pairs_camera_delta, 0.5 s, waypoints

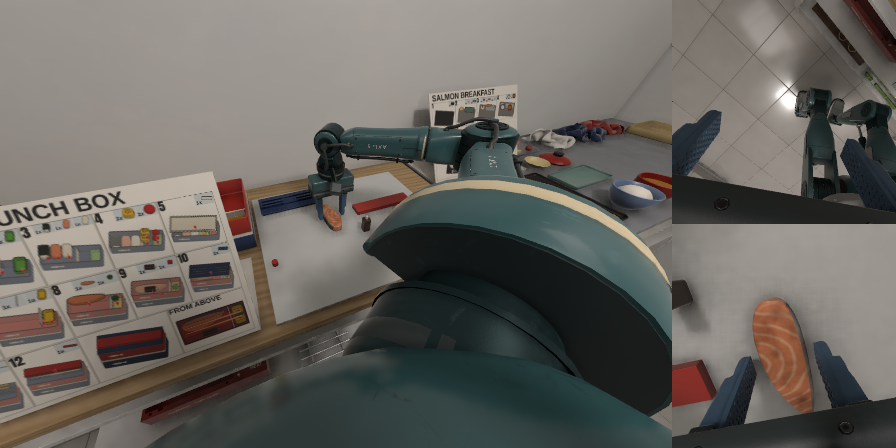R -14 -33 643, -1 75 67, -93 24 -28, 54. L -393 298 -3, 0 74 67, 60 -54 59, 110. Base. Head -53 42. Camera 443, 0 -74 -67

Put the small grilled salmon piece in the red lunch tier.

R: position x=+0 y=+2 z=+2 rotation rx=+0.1 ry=+0.0 rz=+0.1 grip=-16 | L: position x=+0 y=+0 z=+0 | base forward=+0 left=+0 turn_left=+0.0
